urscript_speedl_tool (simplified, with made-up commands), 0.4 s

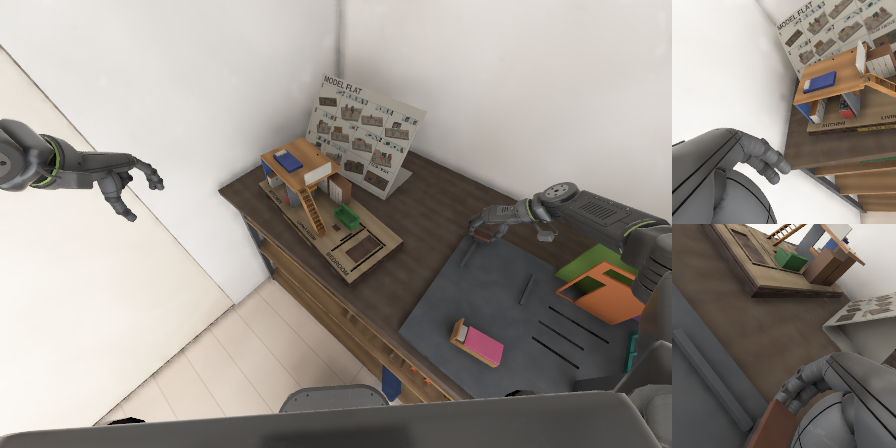R 428 590 420, 0 100 0, -87 0 49, 41, tips 13 12 105, 19 65 105, 5 65 105, -8 34 49, -18 35 44. L -333 311 295, 0 100 0, -11 0 -99, 60, tips 13 -3 105, 20 -75 105, 5 -75 105, -8 -33 56, -18 -33 50. Base. Camera 640, 0 79 61, 100 0 0

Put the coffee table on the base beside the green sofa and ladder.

right: speedl(in_tool([0.039, 0.086, -0.097, -0.02, -0.04, 0.06]), a=5)
right: rq_move(172)
right: set_thumb([0.000, 0.000, 0.000])
right: set_index([0.000, 0.000, 0.000])
right: set_middle([0.001, 0.002, -0.002])
right: set_ring([0.000, 0.002, -0.002])
right: set_little([-0.001, 0.002, -0.004])
left: speedl(in_tool([0.000, 0.000, 0.000, 0.00, 0.00, 0.00]), a=5)
left: rq_move(65)
left: set_thumb([0.000, 0.000, 0.000])
left: set_index([0.000, 0.000, 0.000])
left: set_middle([0.000, 0.000, 0.000])
left: set_ring([0.000, 0.000, 0.000])
left: set_little([0.000, 0.000, 0.000])
set_base([0.000, 0.000, 0.000])
